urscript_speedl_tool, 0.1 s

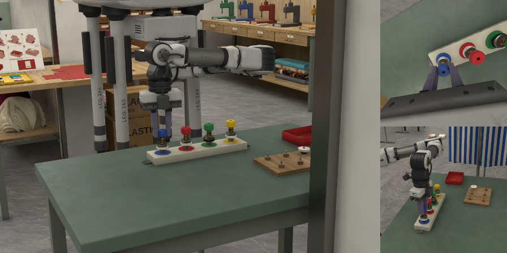R -91 415 1439, 0 100 0, 96 0 27, 27. Base. Camera 500, -1 27 96, 100 3 0

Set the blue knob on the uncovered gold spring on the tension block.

speedl(in_tool([-0.001, 0.001, 0.000, 0.05, 0.05, 1.79]), a=5)
rq_move(170)
set_base([0.000, 0.000, 0.00])
